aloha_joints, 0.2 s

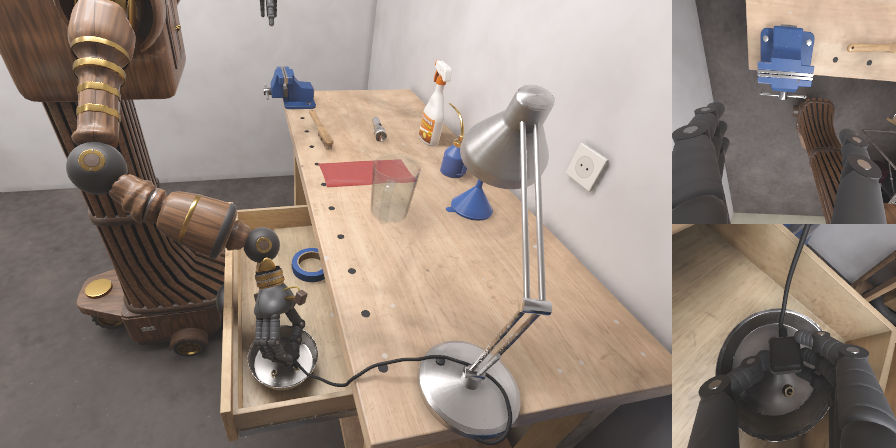R joints -14 50 75 8 -56 145, 373 -751 53, 15 -64 -75, -74 -58 35, 29, tips 0 -22 144, 23 21 146, 0 25 146, -23 19 146. L joints -10 141 121 -47 57 -68, 435 370 481, 0 0 -100, 0 -100 0, 126, tips 0 76 145, 23 -74 147, 0 -74 147, -23 -74 147. Torso joints 821. Camera 344 -1212 776, 19 76 -63, 98 -20 6
[-0.177, 2.462, 2.104, -0.826, 1.000, -1.181, 1.00, 0.000, 0.076, 0.145, 0.023, -0.074, 0.147, 0.000, -0.074, 0.147, -0.023, -0.074, 0.147, -0.241, 0.869, 1.304, 0.143, -0.977, 2.533, 0.23, 0.000, -0.022, 0.144, 0.023, 0.021, 0.146, 0.000, 0.025, 0.146, -0.023, 0.019, 0.146, 0.821]

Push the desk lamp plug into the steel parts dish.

[-0.178, 2.464, 2.103, -0.824, 0.999, -1.183, 1.00, 0.000, 0.076, 0.145, 0.023, -0.074, 0.147, 0.000, -0.074, 0.147, -0.023, -0.074, 0.147, -0.239, 0.871, 1.303, 0.151, -0.978, 2.527, 0.12, 0.000, -0.008, 0.139, 0.023, 0.013, 0.144, 0.000, 0.013, 0.142, -0.023, 0.013, 0.144, 0.821]
